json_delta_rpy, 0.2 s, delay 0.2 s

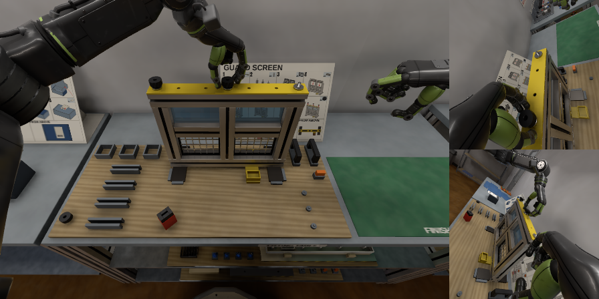R 464 -341 343, 12 32 -94, 32 88 35, 25, tips 16 19 106, 17 75 108, 6 44 74, -10 40 66, -22 39 59. L 570 -9 353, -1 0 -100, -53 85 1, 37, tips 15 -21 124, 24 -72 125, 6 -74 125, -10 -41 64, -22 -40 57. Base. Head 0 49. Camera 103 -3 626, 66 0 -75, 0 -100 0

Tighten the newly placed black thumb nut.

{"right": {"position": {"x": -0.4, "y": 0.3, "z": 0.3}}, "left": {"position": {"x": 0.2, "y": -0.5, "z": -0.6}, "rotation": {"roll": 0.0, "pitch": -0.3, "yaw": 20.0}, "little": {"little_x": -0.7, "little_y": -0.5, "little_z": -0.3}}}
